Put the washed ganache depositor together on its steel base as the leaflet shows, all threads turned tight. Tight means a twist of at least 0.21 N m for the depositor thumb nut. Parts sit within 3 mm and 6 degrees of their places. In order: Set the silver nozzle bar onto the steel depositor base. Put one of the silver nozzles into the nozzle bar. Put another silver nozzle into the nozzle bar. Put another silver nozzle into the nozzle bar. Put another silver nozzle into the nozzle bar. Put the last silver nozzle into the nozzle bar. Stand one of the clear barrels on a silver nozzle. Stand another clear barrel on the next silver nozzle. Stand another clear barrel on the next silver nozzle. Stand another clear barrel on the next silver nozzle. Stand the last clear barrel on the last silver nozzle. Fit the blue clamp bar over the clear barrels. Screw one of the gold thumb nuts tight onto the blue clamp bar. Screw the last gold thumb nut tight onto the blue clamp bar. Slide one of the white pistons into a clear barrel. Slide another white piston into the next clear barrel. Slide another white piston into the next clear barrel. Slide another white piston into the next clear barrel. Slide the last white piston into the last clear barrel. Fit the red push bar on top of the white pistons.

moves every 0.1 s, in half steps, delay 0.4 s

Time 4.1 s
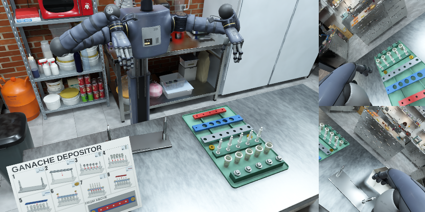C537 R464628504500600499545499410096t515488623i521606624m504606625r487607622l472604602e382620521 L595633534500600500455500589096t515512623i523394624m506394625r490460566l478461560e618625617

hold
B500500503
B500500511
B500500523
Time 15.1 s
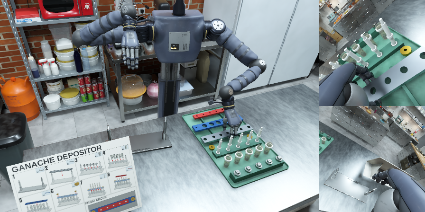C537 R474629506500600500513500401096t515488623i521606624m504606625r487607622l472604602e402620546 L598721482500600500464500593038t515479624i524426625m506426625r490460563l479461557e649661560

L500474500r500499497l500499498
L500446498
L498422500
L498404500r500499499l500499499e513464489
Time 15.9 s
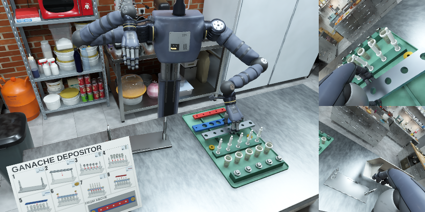C537 R474629505500600500513500401096t515488623i521606624m504606625r487607622l472604602e402620546 L599711481500600500464500593038t515480624i523427625m507426625r490459557l479460552e650658559

L500418500e503470486
L500436500e501476488
L498462500e500484492
hold
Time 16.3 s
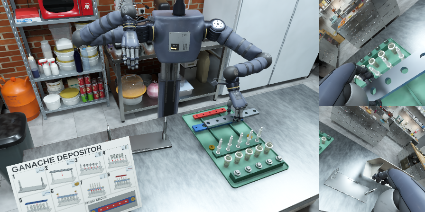C537 R474629506500600500513500401096t515488623i521606624m504606625r487607622l472604602e402619546 L598690482500600500464500593038t515480624i523427625m507427625r490458556l478458551e652649556

hold
hold
B500500499
L500496502 B500500492
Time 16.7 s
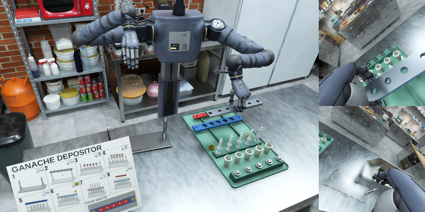C537 R474629506500600500513500401096t515488623i521606624m504606625r487607622l472604602e402619546 L598676481500600500464500593038t515480624i523427625m507427625r490458556l478458551e653644554

B500500480
B500500465
R494500502 L494496500 B500500452
B500500442
B500500435
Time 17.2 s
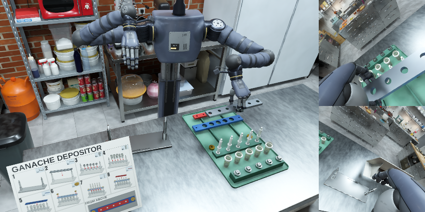C537 R474629506500600500512500401096t515488623i521606624m504606625r487607622l472604602e401619547 L598677481500600500465500594038t515480624i523427625m507427625r490458556l478458551e652644553

R498500504 L498498502 B500500430
B500500428
B500500429
L500496502 B500500433
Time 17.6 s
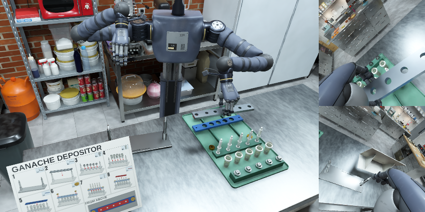C537 R460629515500600500499500400096t515488623i521606624m504606625r487607622l472604602e394619566 L579677473500600500478500597038t515480624i523427625m507427625r490458556l478458551e643644536

B500500439
B500500449
B500500461
R504498498 B500500474
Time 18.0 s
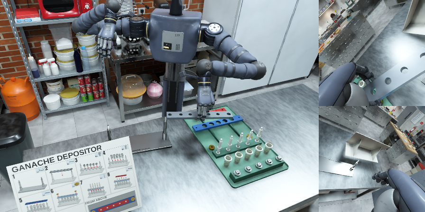C537 R441629532500600500477500403096t515488623i521606624m504606625r487607622l472604602e388619596 L548677465500600500499500600038t515480624i523427625m507427625r490458556l478458551e625644513

L504498498 B500500488
R504500498 L506498498
hold
hold
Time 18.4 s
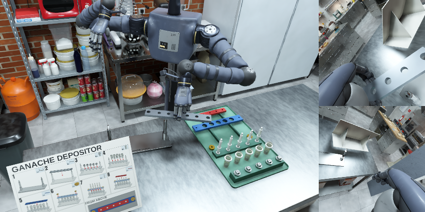C537 R430629547500600500462500408096t515488623i521606624m504606625r487607622l472604602e388619619 L525677464500600500515500599038t515480624i523427625m507427625r490458556l478458551e608644499

hold
hold
hold
hold
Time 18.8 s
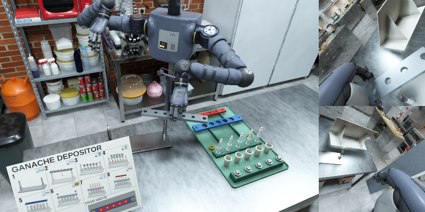C537 R429629549500600500460500409096t515488623i521606624m504606625r487607622l472604602e388619621 L522677464500600500517500598038t515480624i523427625m507427625r490458556l478458551e606644497

L474496501500488500500
L444496501500474502500
L422498500500468502500
L410496500502466500500
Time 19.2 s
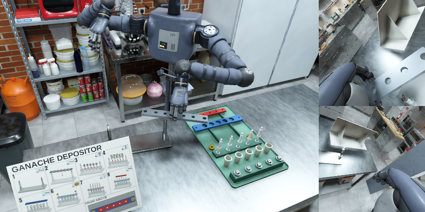C537 R429629549500600500460500408096t515488623i521606624m504606625r487607622l472604602e388619621 L522677464500600500517500598038t515480624i523427625m507427625r490458556l478458551e606644497

L402496501502468500500
L400496501500472500500t505466489r500499500e374496492
L402496501498476500500e382490500
L406498501498482502500e393490509
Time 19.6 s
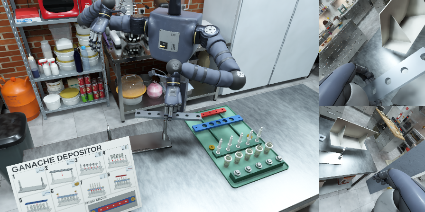C537 R429629549500600500460500408096t515488623i521606624m504606625r487607622l472604602e388619621 L513677464499600501502500600038t515480624i523427625m507426625r490458556l478458551e592646493

L430512503498490502500e425498512
L460522502500494500500e462496508
L486516499500498500500e486494501
hold
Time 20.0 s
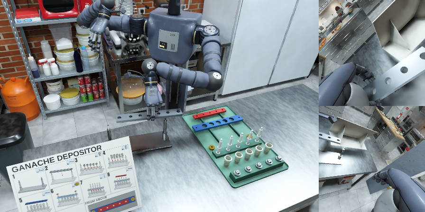C537 R429629549500600500460500408096t515488623i521606624m504606625r487607622l472604602e388620621 L491677464499600501480499598038t516480624i523427625m507427625r490457556l478458551e565646491

hold
L500496502
L498498502t502466489m499516495
L498502502
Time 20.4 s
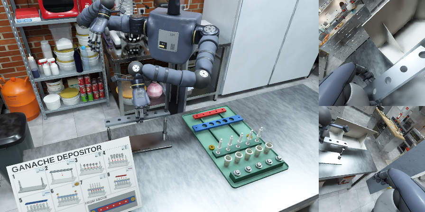C537 R428629549500600500460500408096t515488623i521606624m504606625r487607622l472604602e388619621 L480680464499600501474499597038t517480624i523427625m507427625r490457556l478458551e554645493

L498506502500502500500
L498508502500504500500
L500510502
L500524502
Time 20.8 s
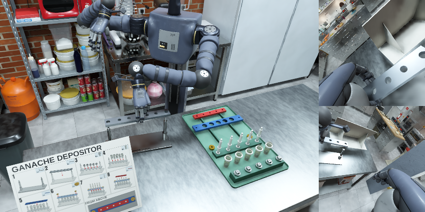C537 R429629549500600500460500408096t515488623i521606624m504606625r487607622l472604602e388620621 L480680464499600501474499597038t517480624i523427625m507427625r490457556l478458551e554645493

L500534502
L500524502
Lt501466489
hold
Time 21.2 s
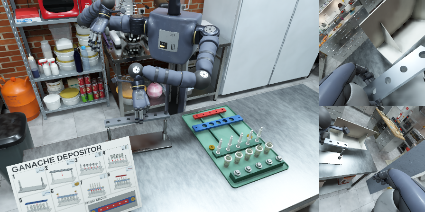C537 R429629549500600500460500408096t515488623i521606624m504606625r487607622l472604602e388620621 L479683464499600501476499597038t516480624i523427625m506427625r490457556l478458551e554646493

hold
hold
hold
hold
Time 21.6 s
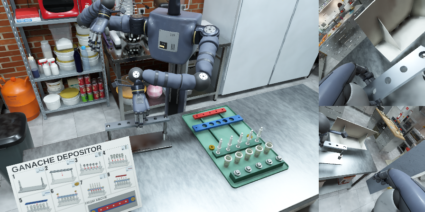C537 R429629549500600500460500408096t515488623i521606624m504606625r487607622l472604602e388620621 L479688464499600501476499597038t516480624i523427625m506427625r490457556l478458551e554649494

L500494502
hold
hold
hold
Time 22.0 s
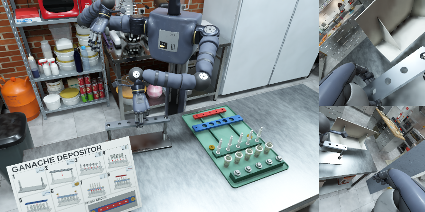C537 R429629549500600500460500408096t515488623i521606624m504606625r487607622l472604602e388620621 L479688464499600501476499597038t515480624i523427625m506427625r490457556l478458551e554649494

L500506500
L500512500500498498500
L500510500
L500506500500500498500
L500504502
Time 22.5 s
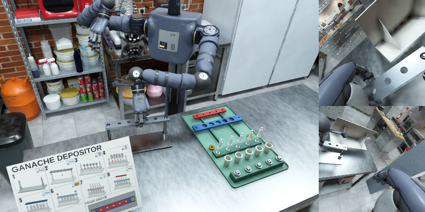C537 R429629549500600500460500408096t515488623i521606624m504606625r487607622l472604602e388620621 L479688464499600501476499597038t515480624i523427625m506427625r490457556l478458551e554649494

L500502502
L500502502
L500502502
hold
